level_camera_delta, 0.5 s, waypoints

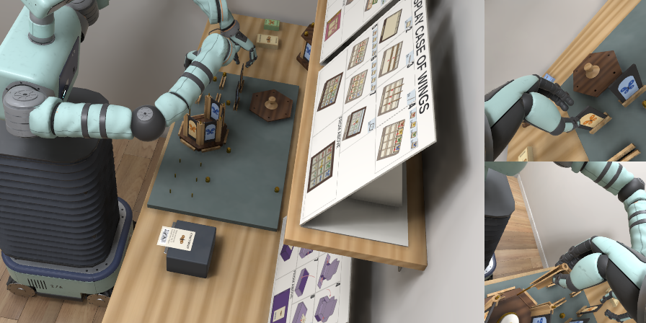R -48 1159 1315, -7 100 1, -47 -4 88, 6, tips 13 31 104, 20 51 105, 6 48 105. L 112 1249 1503, 1 100 0, -99 1 16, 20, tips 12 -23 104, 20 -55 105, 6 -56 106. Base. Camera 2199, 7 76 65, 100 -9 0

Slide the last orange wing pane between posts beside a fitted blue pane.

R501508500500500500494t500503499i500499500m500499500 L500500500500500500501t500500500i500500500m500500500 B500500500
